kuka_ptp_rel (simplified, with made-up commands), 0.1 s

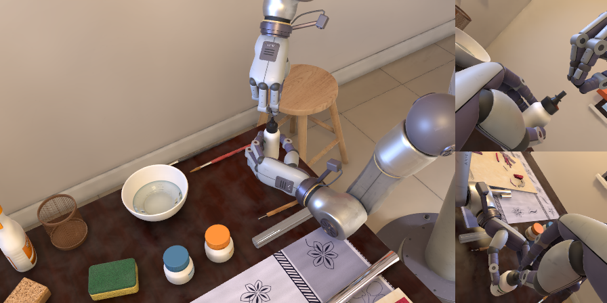R joints -36 67 34 7 64 -45, 585 178 205, 2 -3 -100, 22 97 -2, 4, tips 17 40 137, 23 61 138, 5 59 137, -11 28 71. L joints 23 54 116 -68 -74 78, 590 183 111, 17 -98 -6, -98 -16 -12, 30, tips 16 -28 136, 25 -75 137, 6 -74 138, -14 -72 133. Camera 531 990 901, 14 -69 -71, -99 -12 -7

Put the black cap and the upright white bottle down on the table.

R: PTP_REL {A1 0.01, A2 -0.80, A3 2.14, A4 -1.17, A5 -2.32, A6 3.08}
R: GRIP(0.0)
L: PTP_REL {A1 -0.94, A2 -0.37, A3 2.03, A4 4.26, A5 -1.13, A6 -2.32}
L: GRIP(15.5)
